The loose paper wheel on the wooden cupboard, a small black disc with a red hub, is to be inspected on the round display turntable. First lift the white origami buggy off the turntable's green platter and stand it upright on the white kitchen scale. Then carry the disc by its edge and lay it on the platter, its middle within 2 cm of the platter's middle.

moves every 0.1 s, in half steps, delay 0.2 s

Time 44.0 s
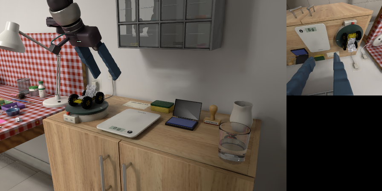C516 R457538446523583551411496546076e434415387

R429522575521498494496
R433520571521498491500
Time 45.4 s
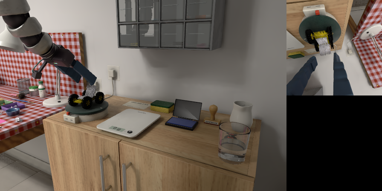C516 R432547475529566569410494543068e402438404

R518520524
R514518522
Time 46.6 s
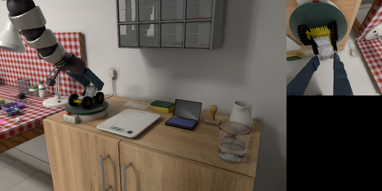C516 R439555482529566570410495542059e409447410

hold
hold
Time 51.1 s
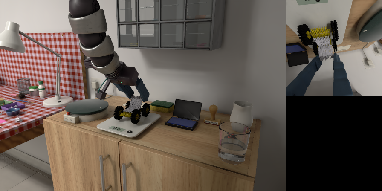C516 R489561457528566570409494542050e462451392

hold
hold
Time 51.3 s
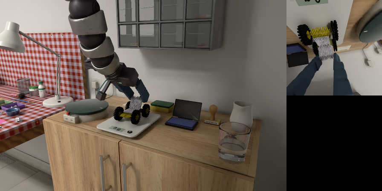C516 R489561457528566570409494542050e462451392

R499498498500500500508
R496496501
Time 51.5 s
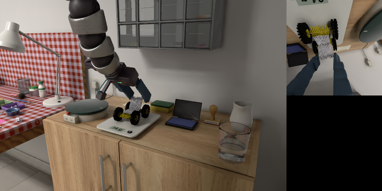C516 R489561457528566570409494542058e463451392

R494496502
R493496500
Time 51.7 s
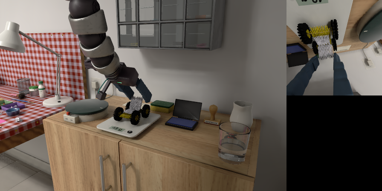C516 R489561457528566570409494542066e463451392

hold
hold
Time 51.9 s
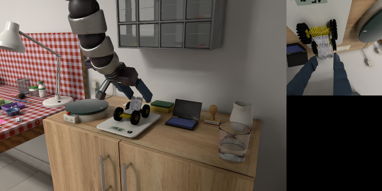C516 R489561457528566570409494542066e462451392

hold
R491482484
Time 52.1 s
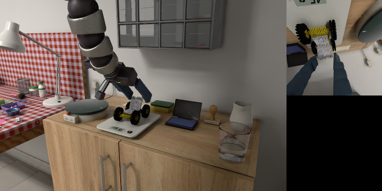C516 R488561457528566570409494542066e462451392

R484466469
R491452449498500501500
R509448436496498501500e526440448
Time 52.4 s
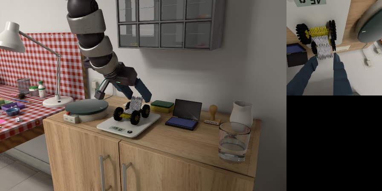C516 R488560456528566570409494542066e461449392

R544460436491496504500
R578480441486494508500
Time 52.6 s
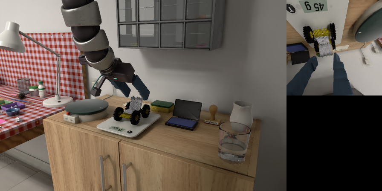C516 R486555451528567569409494542066e461444388

R600490444483494508500
R598498443482496506497
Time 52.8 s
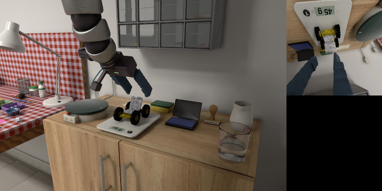C516 R490551444526569568409495541066e466439381

R581502451485498504500
R558504464490498503500
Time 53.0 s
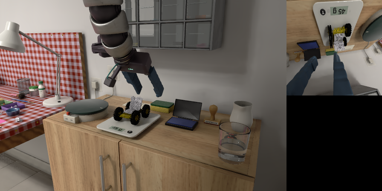C516 R500550439522573564408494539066e477436373

R548502474491498502500
R549502475490500500500
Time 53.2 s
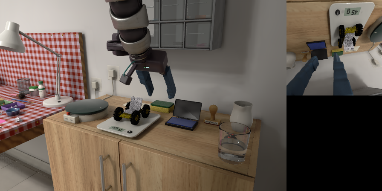C516 R510551434520577561408494538063e486435365

R553500477490500500500
R550504477491498502500
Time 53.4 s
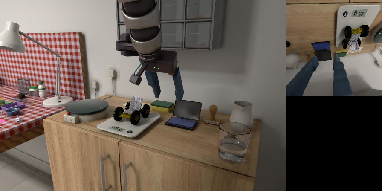C516 R515552431518579559407493537063e491437358

R546506478494498502500
R551510474492500503500e524512502
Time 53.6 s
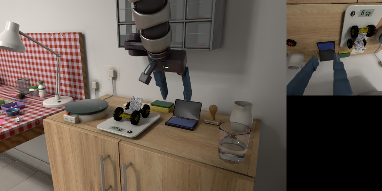C516 R521552428517581556407494537063e492436361

R561514468491498504500
R579516462488496504500
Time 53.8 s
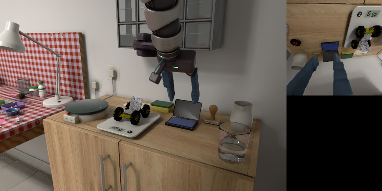C516 R526554425516583553407495536063e494436364

R584526456486496505500
R586530454489496506497
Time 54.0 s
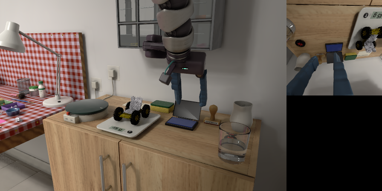C516 R533556422513586550406494535063e497438364

R586530457491496504500
R581530458491498504500
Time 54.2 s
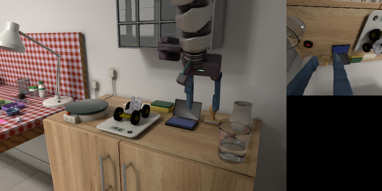C516 R542560416510589544406494533063e503443361

R566528465492498503500
R549520472496500501500
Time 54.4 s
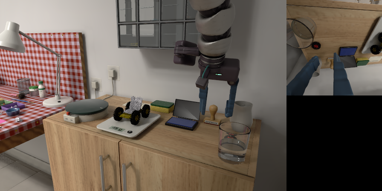C516 R551563412507592540405493532060e510450357

R525510483497500500500
hold
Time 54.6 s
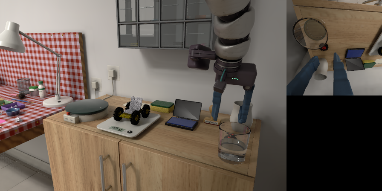C516 R559567408504593536405492531060e516457354

R497496500
hold
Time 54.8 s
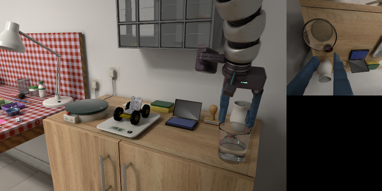C516 R563569406503594535405492531060e518461352

hold
hold
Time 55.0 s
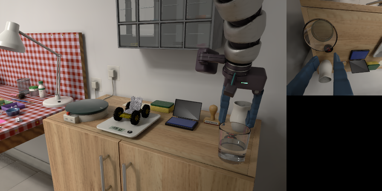C516 R563569406504594535405492531060e518461352

hold
R494496499
hold
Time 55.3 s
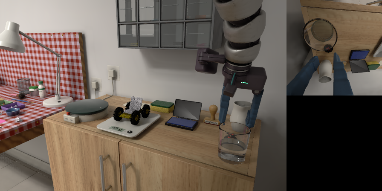C516 R563569406504594535405493531060e518460352

hold
R498496501
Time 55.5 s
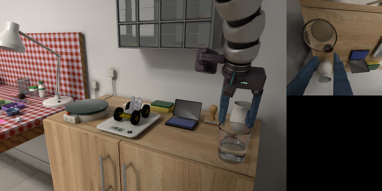C516 R562569406504594535405493531060e518460353

hold
R496504501
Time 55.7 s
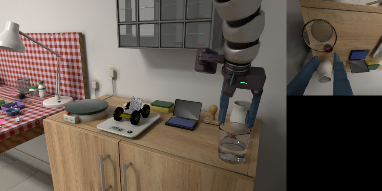C516 R562569406504594535405493531060e518460353

R493518500
R491532502499500498500
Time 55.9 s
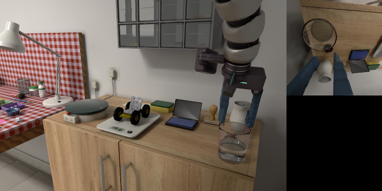C516 R562569406504594535405493531060e518460353

R494538505
R496536508500502497500
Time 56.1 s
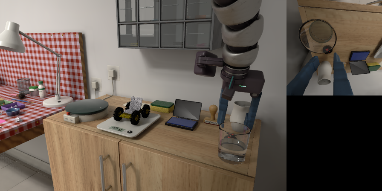C516 R562572406504594535405492531060e518462353

R498534507
R501530504
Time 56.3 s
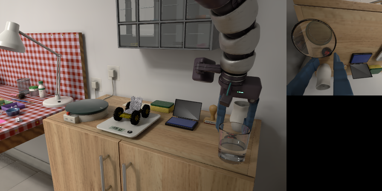C516 R561576407504594534405493531060e518466354

R505522504
R507512502500500497493
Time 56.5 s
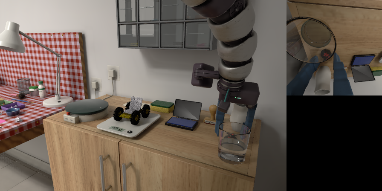C516 R561581408505594534405493531060e518469355

R506502501
R502498499500500500500
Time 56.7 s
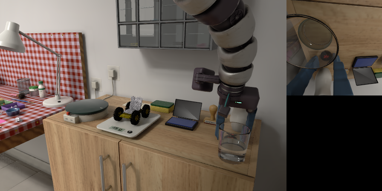C516 R562583408505594534405493532060e518473355

R499496498500500500489
hold
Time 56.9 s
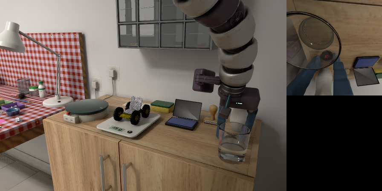C516 R563583408505594534405494531053e518474355

hold
R497496500500500500497
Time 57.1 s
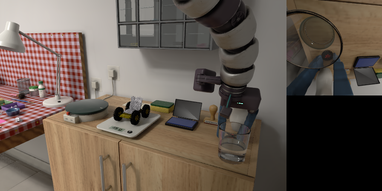C516 R563583408505594534405494531043e518475355

hold
hold
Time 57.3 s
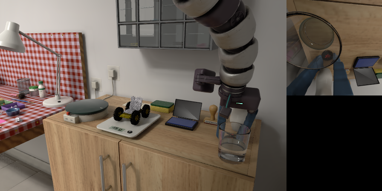C516 R563583408505594534405494531043e518474355

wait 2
R492478503
R483458508
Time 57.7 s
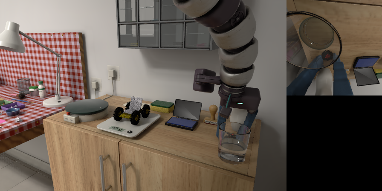C516 R563583408505594534405494531043e518474355

R473434513
R460420520500498500500
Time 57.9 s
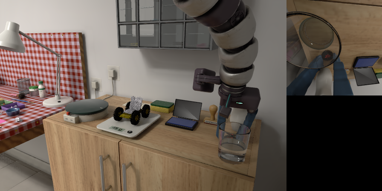C516 R562582408505594534405493531043e518473355

R443418528
R430422533500498503500
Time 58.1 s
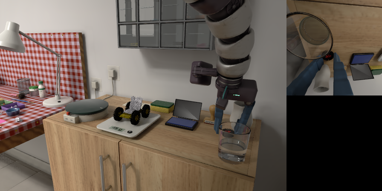C516 R560576410506594535405494532043e516465357

R422428542
R412440547501496502500
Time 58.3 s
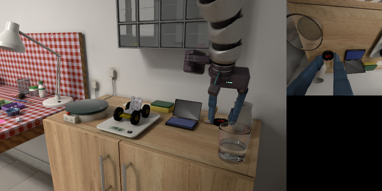C516 R554568412506594535405494531043e513455359

R402452547
R404458548
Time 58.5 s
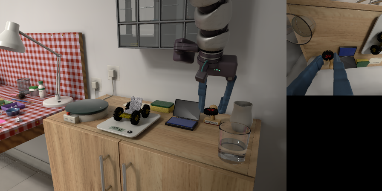C516 R547560416506593535405495531043e507446363

R399464552
R398470550500496503500
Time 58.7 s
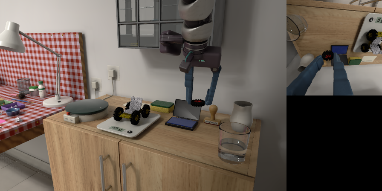C516 R537555421506593536405495530043e499438368

R399476552
R398480550
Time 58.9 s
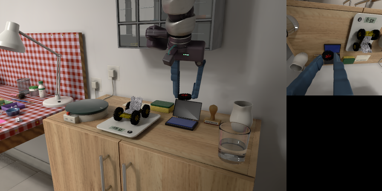C516 R526551426506593536405494530043e491433373

R398486550
R398490548500498503500
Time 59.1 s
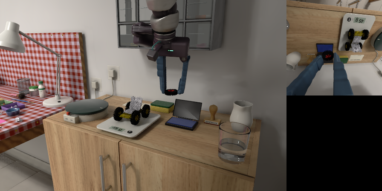C516 R516549432505593536404494529043e483430378

R398494550501496502500
R399498552
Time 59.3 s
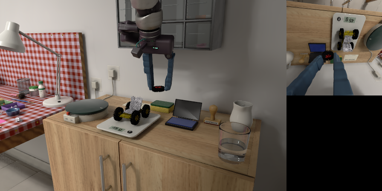C516 R505548437505593536404494529043e474427384

R399506549
R400512546501498502500
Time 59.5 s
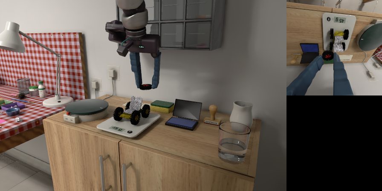C516 R494547443505593536404494528043e465426388

R400518546501496502500
R401522545
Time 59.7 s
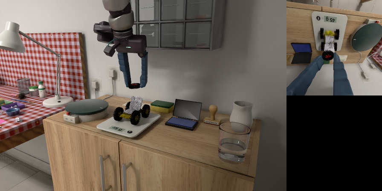C516 R484548448505593536404494528043e456427393

R404524546
R404528546501498502500
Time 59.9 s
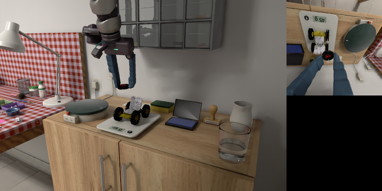C516 R473550453504593536404494526043e448428397

R405532547503496500500
R411532548
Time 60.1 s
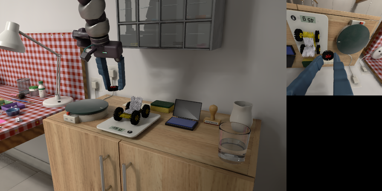C516 R463553458504593536404494526043e439431401

R414532546
R420536541504498502500
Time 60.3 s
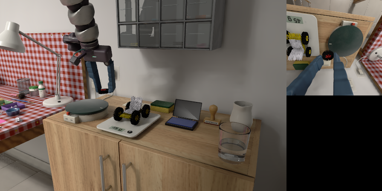C516 R452557463504593536403494525043e432436404

R440532531
R463522524
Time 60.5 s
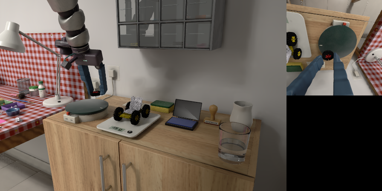C516 R443561468504593536403495525043e425440407

R483510513
hold
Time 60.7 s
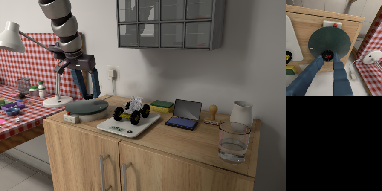C516 R436566471504593536403494524043e422444410

hold
hold
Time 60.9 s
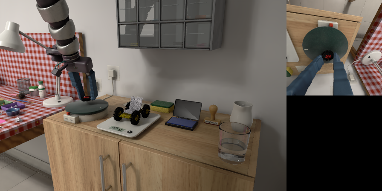C516 R433568473504593537403494524043e421446411

hold
hold
